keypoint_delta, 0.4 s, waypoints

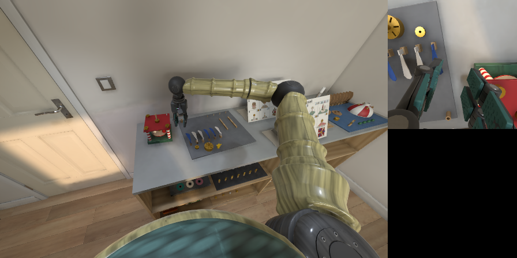R -79 498 605, 0 100 1, -99 0 13, 40. Base. Head -21 42. Camera 1488, 0 68 74, 100 0 0

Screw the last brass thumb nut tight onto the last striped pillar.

R590579452499499525504500471
